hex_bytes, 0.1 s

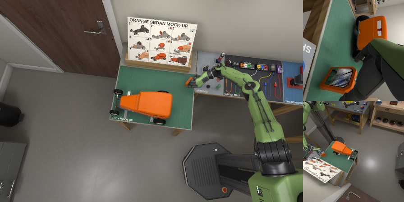R 279 1286 493, -59 73 36, -57 -6 -82, 58, tips 15 -3 124, 15 97 126, 6 43 75, -10 40 66. Base. Camera 2220, 0 97 26, 100 0 0

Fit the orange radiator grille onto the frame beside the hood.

81C7FB84183C7DD810640800800800800800800800800800800800800800800800
